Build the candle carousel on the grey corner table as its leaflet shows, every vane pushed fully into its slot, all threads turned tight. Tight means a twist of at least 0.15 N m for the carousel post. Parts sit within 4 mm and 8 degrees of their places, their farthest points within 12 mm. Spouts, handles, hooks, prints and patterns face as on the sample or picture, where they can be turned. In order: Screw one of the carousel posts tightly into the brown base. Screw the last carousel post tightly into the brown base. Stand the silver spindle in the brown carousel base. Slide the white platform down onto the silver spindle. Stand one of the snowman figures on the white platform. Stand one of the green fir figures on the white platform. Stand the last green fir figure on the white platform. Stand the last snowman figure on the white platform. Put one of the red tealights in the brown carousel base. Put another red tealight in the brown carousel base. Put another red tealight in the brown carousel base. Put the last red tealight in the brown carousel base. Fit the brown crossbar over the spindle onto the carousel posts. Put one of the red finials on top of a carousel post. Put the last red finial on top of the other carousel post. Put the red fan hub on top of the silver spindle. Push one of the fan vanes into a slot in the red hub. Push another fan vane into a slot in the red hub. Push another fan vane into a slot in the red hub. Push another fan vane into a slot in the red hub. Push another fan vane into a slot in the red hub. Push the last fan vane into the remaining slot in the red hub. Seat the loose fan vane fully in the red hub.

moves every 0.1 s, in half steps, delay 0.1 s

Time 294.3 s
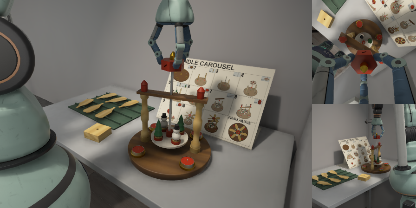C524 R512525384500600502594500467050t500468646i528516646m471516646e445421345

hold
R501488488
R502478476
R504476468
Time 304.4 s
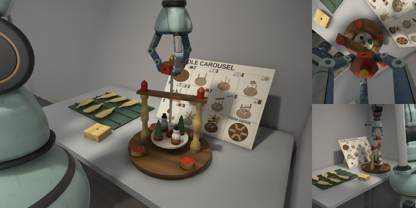C524 R512531384501600501594499466048t500469645i528516645m471516645e448422347

R500526498
hold
R498510500
R498504500
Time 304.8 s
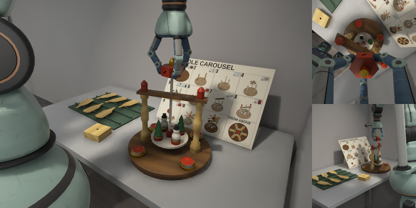C524 R511532384501600501594499466048t500469645i528516645m471516645e449422348

R500504500
hold
hold
R500500500
hold
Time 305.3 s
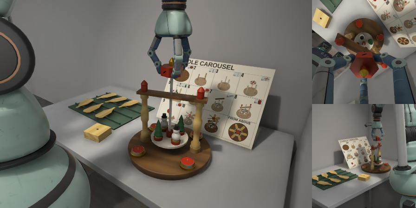C524 R511532384501600501594500466048t500469645i528516645m471516646e449422348

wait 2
R500502500t500518493i477486490m524486489
R500504500t500503499i496497499m505497499
Rt500498500i501501500m499501500
Rt500497500i503502500m497502500
R500506500t500494500i505503500m495503500
Rt500493501i506503501m494504501
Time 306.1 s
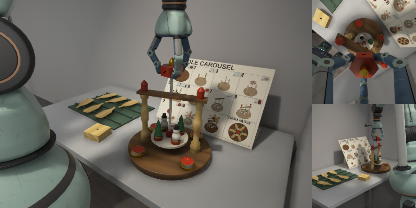C524 R511533384501600501594500466055t500465645i530518645m469517646e449422348

R500500500t500494501m496503501
Rt500497501
hold
hold
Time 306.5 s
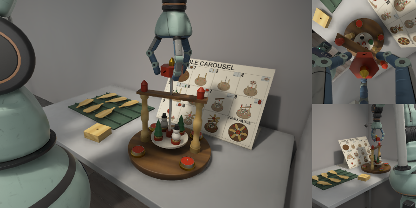C524 R511533384501600501594500466066t500459647i535521646m464520647e449422348

R500492500
R500470500
R496448506
R482434523
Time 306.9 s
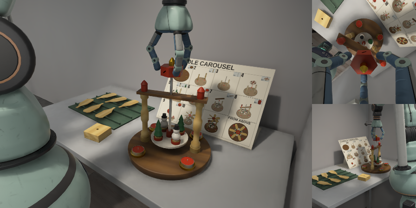C524 R511527385501600501594500466067t500459647i536521646m464520647e446421346

R464444547
R446484572
R435522587
R435544589
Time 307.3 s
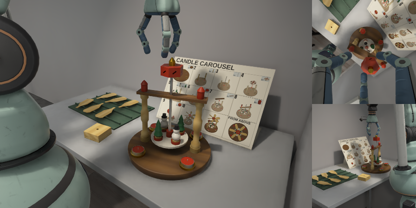C524 R501522399501600500594499466067t500459647i536521646m464520647e444421345

R437550587
R437556587502498502500
R437558589
R439560588
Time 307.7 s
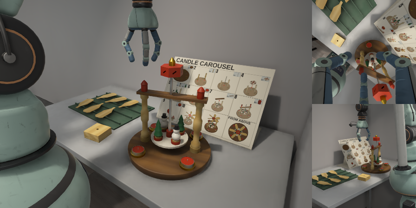C524 R487533418501600500594500467067t500459647i536521646m464520647e449424356

R443562588
R443564590
R445562590
R447562592
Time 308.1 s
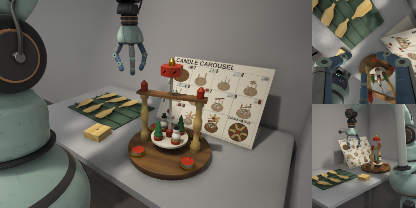C524 R475545437500600500594500467067t500459647i536521646m464520647e452430372

R449562592
R449560594
R451556594
R448554596
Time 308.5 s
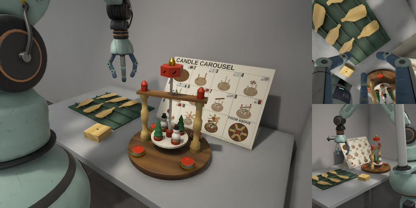C524 R464558457500600500594500467067t500459647i536521646m464520647e451442391

R448552596
R448552596
R448550596
R448550596
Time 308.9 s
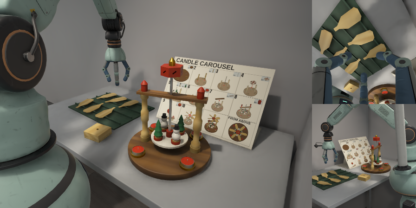C524 R453568478500600500594500467067t500459647i536521646m464520647e447457407

R449554594
R451560588
R460562573
R477558542
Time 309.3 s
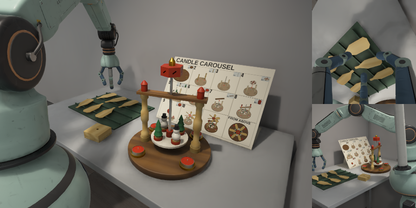C524 R442580497500600500594500467067t500459647i536521646m464520647e441478419

R491544517
R500522504
hold
hold
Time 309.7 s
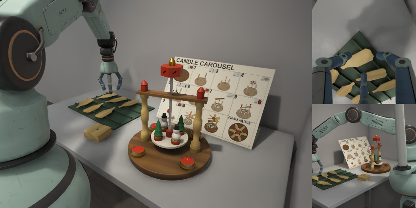C524 R441585499500600501594500467067t500459647i536521646m464520647e440484421

hold
R500518500t500502500i498499500m502499500
R500532500t500507499i491495499m509495498
R500534500t500503500i496498500m505498499
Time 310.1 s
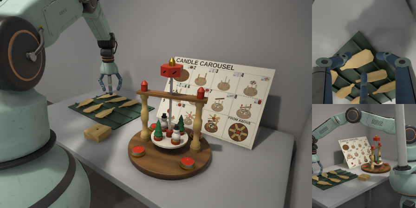C524 R441589499500600501594500467062t500461646i534519646m466519646e441486422

R500524500t500500501i500500501m500501500
R500520498t500498501m496502501
R500514500
R500510500
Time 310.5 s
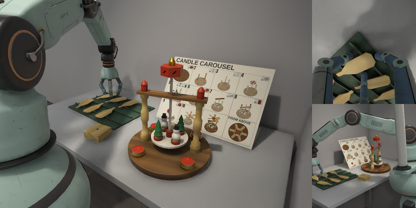C524 R441593499500600501594500467061t500461647i533519647m466519646e441488423

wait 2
R500500500t500499499i502501499
R500496500
Ri502501500
Ri500500501
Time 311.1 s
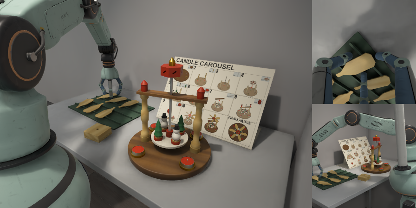C524 R441593499500600501594500467063t500460646i534520646m466519647e441488423

hold
Ri499499500
Rt500505501i495497500m505497500
Rt500511501i490494500m510495500
Rt500501500i498499499m502499499
Rt500503499i494497499m505497499
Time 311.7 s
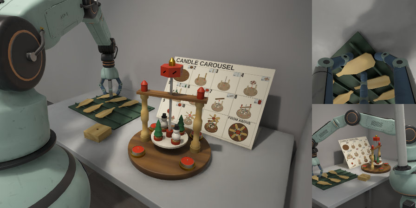C524 R441593499500600501594500467050t500467647i529517647m471517647e441488423

Rt500503499i495497499m504497499
R500496498t500505499i494497499m505497499
R500490498i496498499
R500478500i498499499m504497499
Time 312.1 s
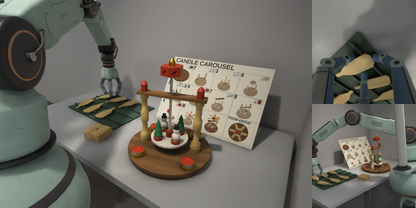C524 R441592499500600501594500467046t500467646i525515646m473516646e441487423

R500468502m504496499
R500464500
R500466500498500500500
R500478500
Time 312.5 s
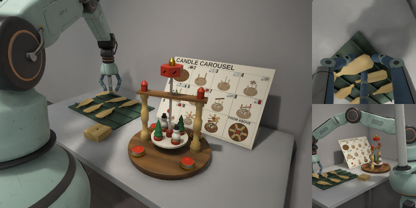C524 R441585499500600501594500467046t500467646i525515646m473516646e441483421

hold
hold
R511490485500496504500
R523474466499490508500
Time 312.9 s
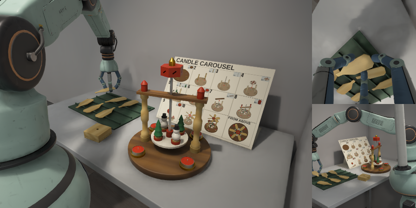C524 R441584498500600500594500467046t500467646i525515646m473516646e441481420

R538456445499482510500m503495499
R550446430499474514500
R554440422501472516500i500500501
R556438420501472518500
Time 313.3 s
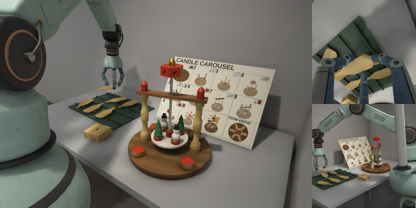C524 R450574486491600500598509482046t500467646i525515646m473516646e449464411

R556438418501472518500
R556438418501472518500i498498499m504497499
R556438420501472516500
R556438418503472518500
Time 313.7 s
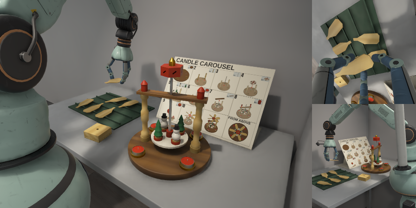C524 R462560468479598499598521503046t500467646i525514646m473516646e457450397

R556440420503472518500i499500500m503496499
R556438420505472516500
R556438420505472516500
R556438418507472519500
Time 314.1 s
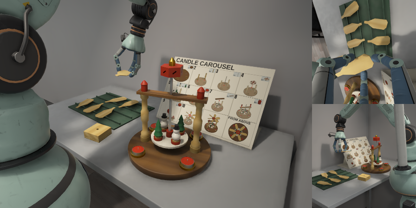C524 R473547450467594498591533524046t500467646i525514646m473516646e463441385

R556440420507474519500
R556438418507474519500
R558438418509474519500
R558438420511474519500
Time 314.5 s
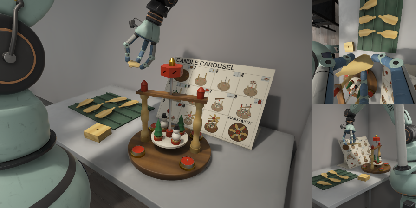C524 R485534432455589496580542543046t500467646i525515646m473516646e467436374

R556440422511474519500
R552444426509476517500
R541458443507482513500
R527470462503488508500
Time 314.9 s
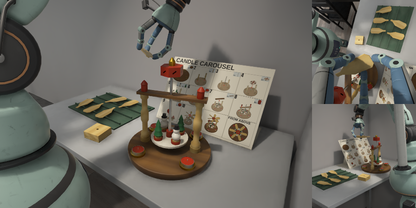C524 R496521416446584495565546560046t500467646i525515646m473516646e470434367

R514484481502494504500
R504496494500498502500
hold
hold
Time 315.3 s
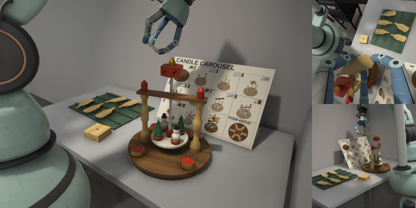C524 R498518412443582494561547563046t500467646i525515646m473516646e471434367

R512516505498498498500
R523534510496498498500
R533546515496498496500
R535548513496498494500
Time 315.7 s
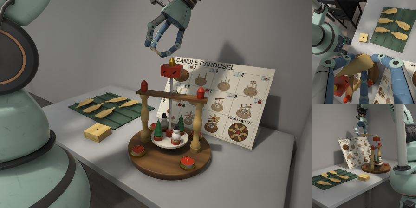C524 R502523414444582492561548563046t500467646i525515646m473516646e476438370

R528538504498498496500
R518524495498498498500
R509510489
R505502488
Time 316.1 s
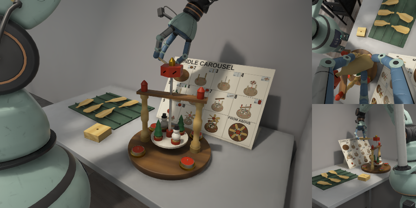C524 R507530414446584490561547563046t500467646i525515646m473516646e479441372

R503500490
R501500490
hold
R500500496
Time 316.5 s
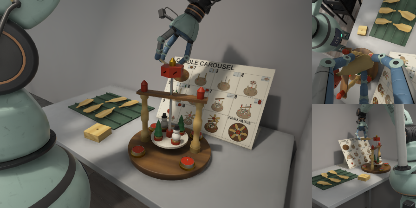C524 R508530412446584490562547563046t500467646i525515647m473516646e479441371

hold
hold
R502500494
R503500488
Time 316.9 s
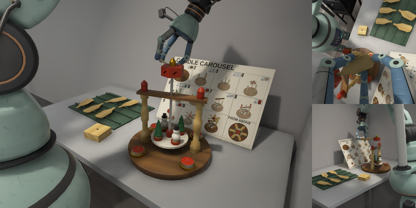C524 R508530412446584490562547563046t500467646i525515647m473516646e479441371

R503500484
R503500484502500502500
R503500484
R503498486
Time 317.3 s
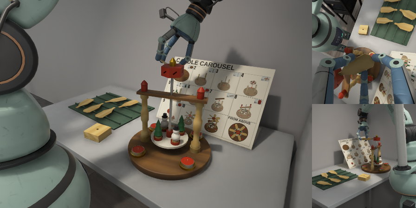C524 R508530409446583490561547563047t500467646i526515647m473516646e479440370

R501498490
R500500494
hold
hold
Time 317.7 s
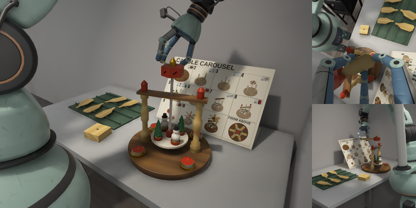C524 R509530408446583491561547563047t500467646i527516647m474517646e479440370

R500500498
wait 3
Rt500502500m502496499
Rt500501500i498499500m501498500
Rt500499500i501500500m499500500
Rt500497500i503501500m497501500
Rt500495500i504502500m495502500
R500498498t500493500i507504499m493503500
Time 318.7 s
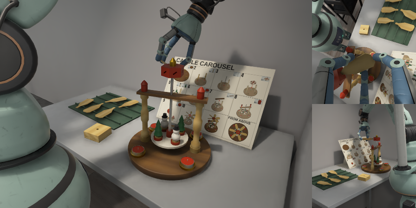C524 R509530408446583490561547563052t500465647i529517647m472517647e479440369

Rt500497500m495502500
Ri503502500
hold
R501496508
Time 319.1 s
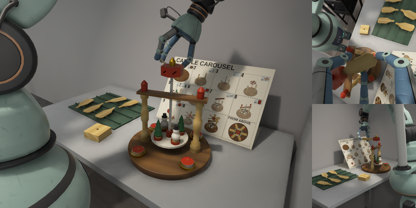C524 R509530407446583490561547563063t500461647i535520647m467520647e479440369

R505490516i499500500
R512478525498504498500
R517468535496510494500
R498492558493518487500
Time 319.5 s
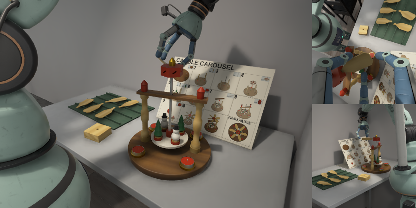C524 R510526411447584491563547562062t500461647i534520647m467520647e479441371

R470528582489524481500
R453556589488528477500
R449566584490530477500
R448574578492532477500
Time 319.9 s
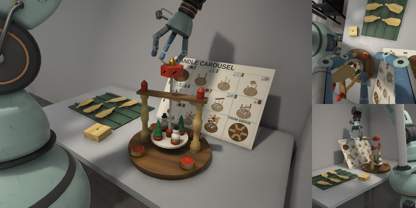C524 R504534428457590492579541545062t500461647i534520647m466520647e475442378

R448580574492532475500
R448582572494532475500
R446584572496534478500
R446584570498534478500
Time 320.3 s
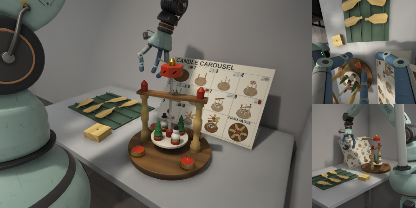C524 R494551445472596495593529522062t500461647i534520647m466520647e470447388

R444582572498534478500
R442576574500532478500
R442572578500532478500
R446570576502534478500
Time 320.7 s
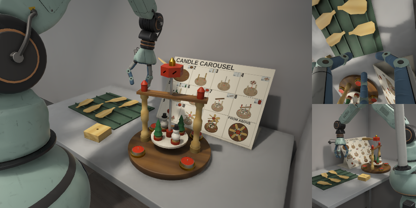C524 R482568461486599497599513497062t500461647i534520647m466520647e463456401

R450572570504532480500
R466568548503524486500
R484558523503514490500
R498532506
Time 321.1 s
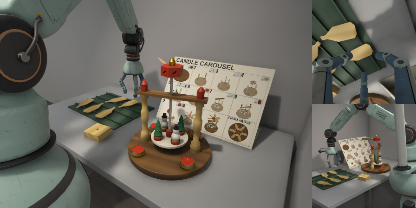C524 R473583474498600499597501476062t500461647i534520647m466520647e458466410

R498512500
hold
R500500500
hold
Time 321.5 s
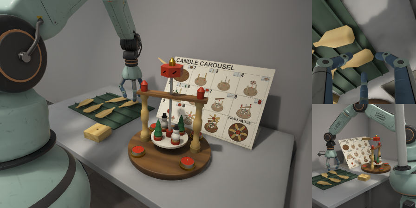C524 R473586474500600500597500475062t500461647i534520647m466520647e458467411

hold
R500516498500502500500
R500532498
R500532500
R500524500
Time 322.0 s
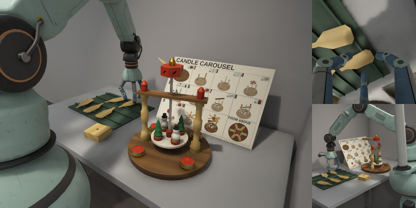C524 R473590474500600500597500474062t500461647i534520647m466520647e459470412

R500518500
R500516500
hold
hold
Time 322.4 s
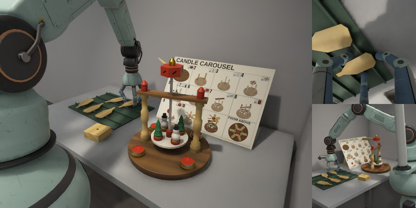C524 R473593474500600500597500474062t500461647i534520647m466520646e459472413

R500500500
R500496500
hold
hold
hold
